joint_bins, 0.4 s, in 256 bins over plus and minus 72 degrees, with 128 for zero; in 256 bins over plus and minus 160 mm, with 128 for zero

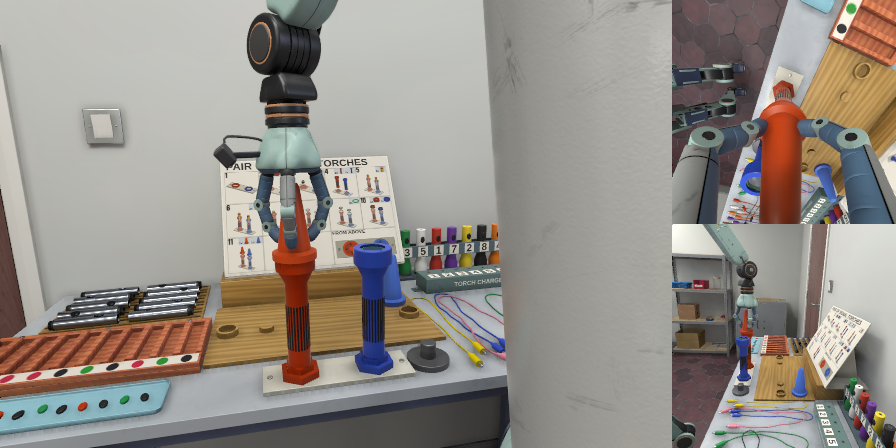R joints -15 17 116 -3 39 42, 397 111 227, 0 0 -100, 91 -42 0, 36, tips 0 -27 145, 21 12 146, -23 13 145. Torso joints 272. Base. Camera -134 303 351, 88 -43 -19, -45 -89 -3

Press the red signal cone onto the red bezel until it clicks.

128 128 128 128 128 128 72 128 109 135 151 142 140 106 141 139 128 128 128 128
